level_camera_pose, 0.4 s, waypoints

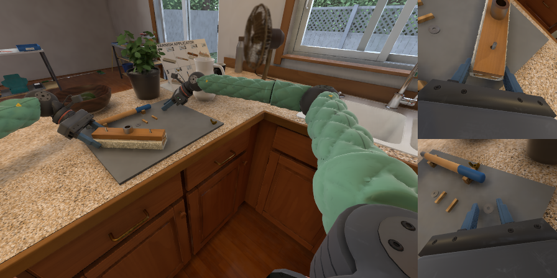R -218 377 826, -80 60 2, 3 1 100, 40. L -393 378 538, 75 66 -4, -5 0 -100, 65. Base. Camera 406, 0 57 82, 100 0 0
R446594456420560502503501600040 L402595384575566496495500400065 B500500500

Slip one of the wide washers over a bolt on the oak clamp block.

R445596456420560503503500600040 L402594384576565496495500400055 B500500501
